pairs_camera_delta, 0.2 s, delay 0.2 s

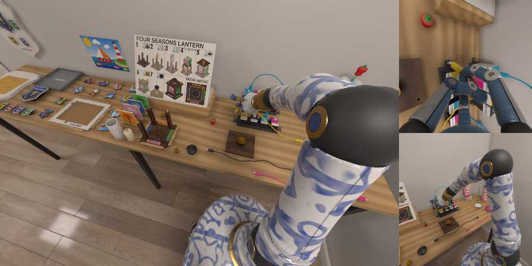R 204 -131 732, -16 -7 98, 68 -73 6, 13, tips 0 29 102, 6 -1 142, -9 0 143. Base. Camera 629, 0 -61 -79

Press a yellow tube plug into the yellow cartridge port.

position x=+21 y=-10 z=-6 rotation rx=+11.6 ry=+8.1 rz=-18.5 grip=-1 thumb thumb_x=+0 thumb_y=+0 thumb_z=+0 index index_x=-15 index_y=-1 index_z=-8 middle middle_x=+14 middle_y=-1 middle_z=-7 | base forward=+0 left=+0 turn_left=+0.0
